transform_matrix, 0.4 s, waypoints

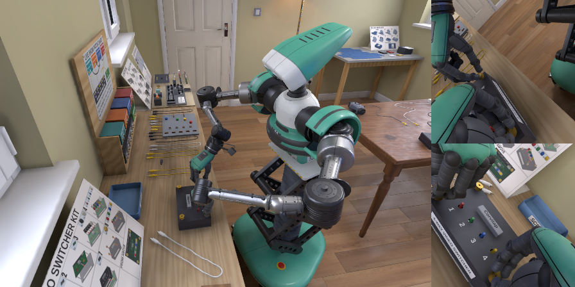R 453 -31 76, 1 2 -100, 98 21 1, 4, tips 15 37 124, 24 57 125, 7 56 125, -10 40 66, -21 39 60. L 488 132 75, 2 0 -100, 36 93 1, 3, tips 15 -37 124, 24 -56 125, 6 -53 124, -10 -40 66, -21 -39 59. Base. Camera 713 768 805, -31 -78 -54, -93 37 1
right matrix: -0.209 0.978 0.010 0.453 0.978 0.209 0.016 -0.031 0.013 0.013 -1.000 0.076; gripper: 0.004; thumb: 0.015 0.037 0.124; index: 0.024 0.057 0.125; middle: 0.007 0.056 0.125; ring: -0.010 0.040 0.066; little: -0.021 0.039 0.060
left matrix: -0.932 0.363 0.021 0.488 0.363 0.932 -0.001 0.132 -0.020 0.006 -1.000 0.075; gripper: 0.003; thumb: 0.015 -0.037 0.124; index: 0.024 -0.056 0.125; middle: 0.006 -0.053 0.124; ring: -0.010 -0.040 0.066; little: -0.021 -0.039 0.059
base: 0.000 0.000 0.000

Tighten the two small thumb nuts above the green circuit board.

right matrix: 0.549 0.836 0.005 0.454 0.836 -0.549 0.011 -0.029 0.012 -0.002 -1.000 0.072; gripper: 0.007; thumb: 0.016 0.037 0.124; middle: 0.007 0.063 0.129
left matrix: -0.395 0.919 0.004 0.489 0.919 0.395 -0.001 0.129 -0.002 0.003 -1.000 0.072; gripper: 0.011; thumb: 0.014 -0.037 0.124; index: 0.024 -0.055 0.125; middle: 0.007 -0.071 0.131; ring: -0.010 -0.040 0.065; little: -0.021 -0.039 0.060
